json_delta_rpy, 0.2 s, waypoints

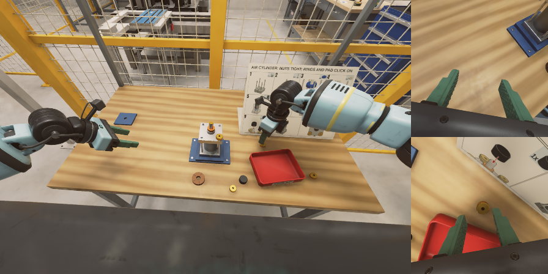R 535 -219 63, 0 0 -100, 75 -66 0, 42. L 455 294 125, 45 -45 -77, -71 -71 0, 64. Base. Camera 134 4 557, 62 4 -78, 6 -100 0

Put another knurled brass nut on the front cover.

{"right": {"position": {"x": 1.9, "y": -6.4, "z": -6.7}, "rotation": {"roll": 0.0, "pitch": 0.0, "yaw": 1.8}}, "left": {"position": {"x": 0.3, "y": 0.3, "z": 0.2}}}
